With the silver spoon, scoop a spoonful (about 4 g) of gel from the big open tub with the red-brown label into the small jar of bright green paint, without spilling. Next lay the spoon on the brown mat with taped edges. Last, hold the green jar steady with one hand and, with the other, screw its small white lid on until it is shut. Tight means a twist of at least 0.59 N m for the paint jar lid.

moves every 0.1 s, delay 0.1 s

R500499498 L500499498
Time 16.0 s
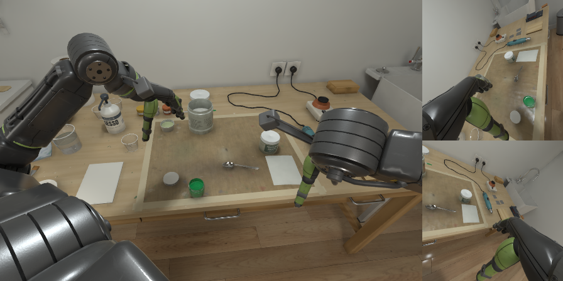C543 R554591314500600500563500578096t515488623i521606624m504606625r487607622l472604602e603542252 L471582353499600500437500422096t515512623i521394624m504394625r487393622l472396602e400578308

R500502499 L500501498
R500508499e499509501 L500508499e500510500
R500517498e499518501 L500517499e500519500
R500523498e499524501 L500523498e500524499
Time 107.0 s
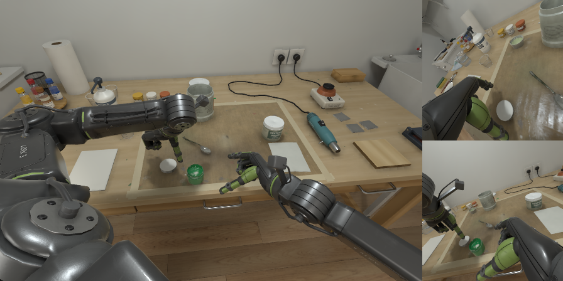C542 R511610338419555521524497597072t515488623i515605624m506543574r490540566l479539560e596587248 L463614364500600500580500440096t515512623i524395625m506394625r490460566l479461559e411567327

hold
hold
hold
hold
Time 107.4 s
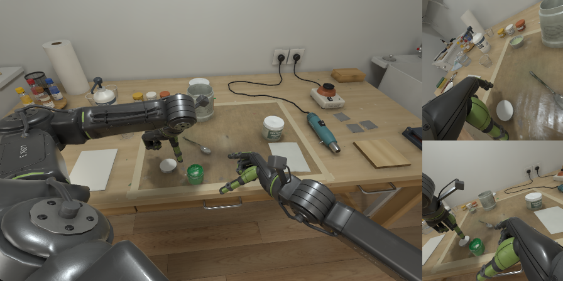C542 R511610338419555521524497597072t515488623i515605624m506543574r490540566l479539560e596587248 L463614364500600500580500440096t515512623i524395625m506394625r490460566l479461559e411567327

hold
hold
hold
hold
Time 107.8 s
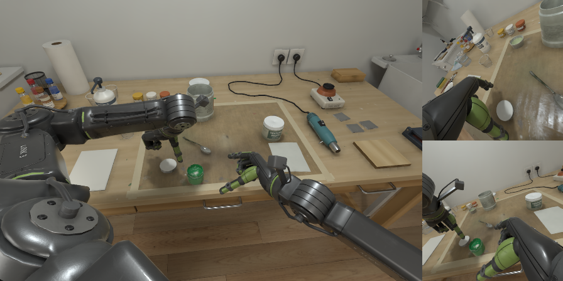C542 R511610338419555521524497597072t515488623i515605624m506543574r490540566l479539560e596587248 L463614364500600500580500440096t515512623i524395625m506394625r490460566l479461559e411567327

hold
hold
hold
hold
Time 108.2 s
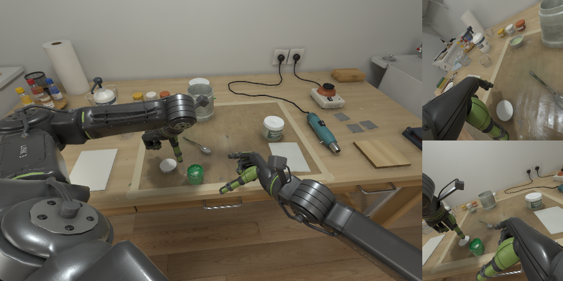C542 R511610338419555521524497597072t515488623i515605624m506543574r490540566l479539560e596587248 L463614364500600500580500440096t515512623i524395625m506394625r490460566l479461559e411567327

hold
hold
hold
hold
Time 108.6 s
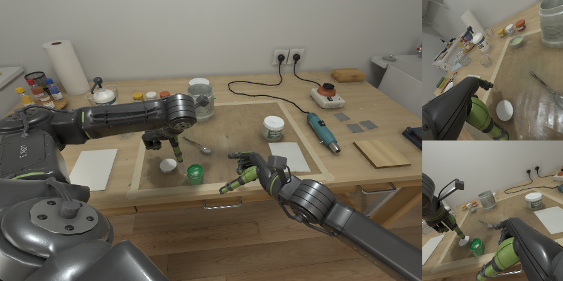C542 R511610338419555521524497597072t515488623i515605624m506543574r490540566l479539560e596587248 L463614364500600500580500440096t515512623i524395625m506394625r490460566l479461559e411567327

hold
hold
hold
hold
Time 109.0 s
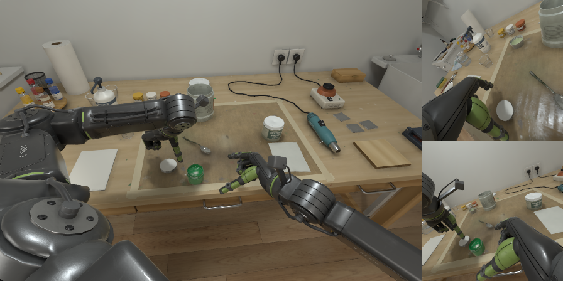C542 R511610338419555521524497597072t515488623i515605624m506543574r490540566l479539560e596587248 L463614364500600500580500440096t515512623i524395625m506394625r490460566l479461559e411567327

hold
hold
hold
hold
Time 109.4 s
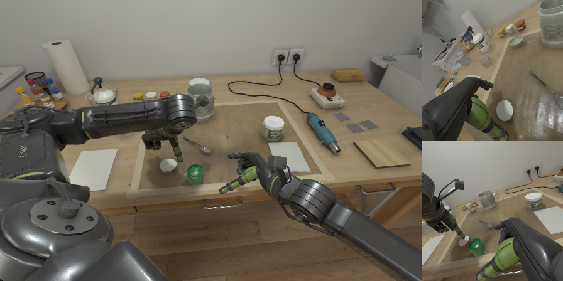C542 R511610338419555521524497597072t515488623i515605624m506543574r490540566l479539560e596587248 L463614364500600500580500440096t515512623i524395625m506394625r490460566l479461559e411567327

hold
hold
hold
hold
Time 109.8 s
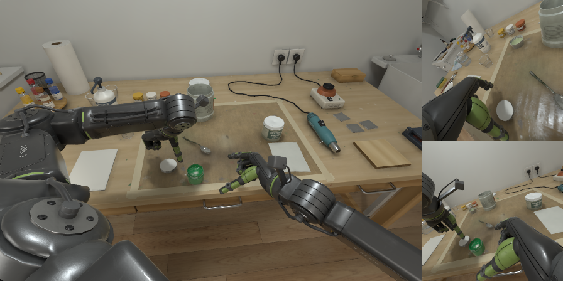C542 R511610338419555521524497597072t515488623i515605624m506543574r490540566l479539560e596587248 L463614364500600500580500440096t515512623i524395625m506394625r490460566l479461559e411567327

hold
hold
hold
hold
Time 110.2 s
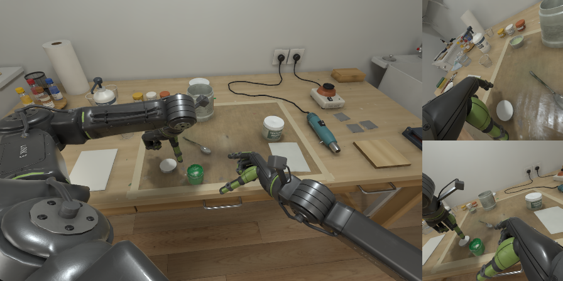C542 R511610338419555521524497597072t515488623i515605624m506543574r490540566l479539560e596587248 L463614364500600500580500440096t515512623i524395625m506394625r490460566l479461559e411567327

hold
hold
hold
hold
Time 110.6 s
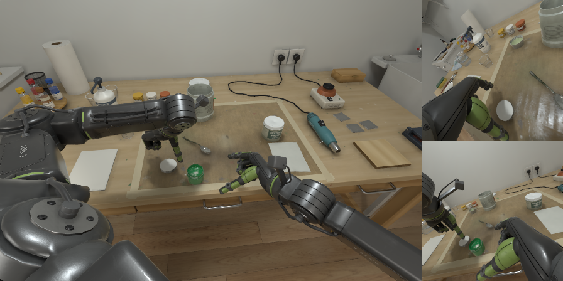C542 R511610338419555521524497597072t515488623i515605624m506543574r490540566l479539560e596587248 L463614364500600500580500440096t515512623i524395625m506394625r490460566l479461559e411567327

hold
hold
hold
hold
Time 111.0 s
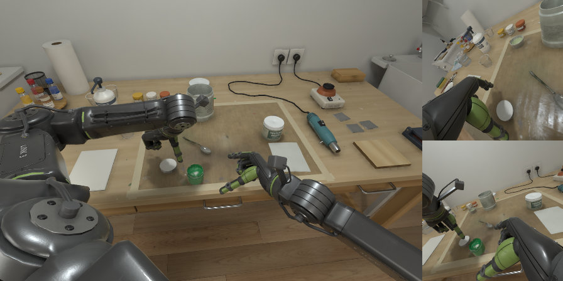C542 R511610338419555521524497597072t515488623i515605624m506543574r490540566l479539560e596587248 L463614364500600500580500440096t515512623i524395625m506394625r490460566l479461559e411567327

hold
hold
hold
hold
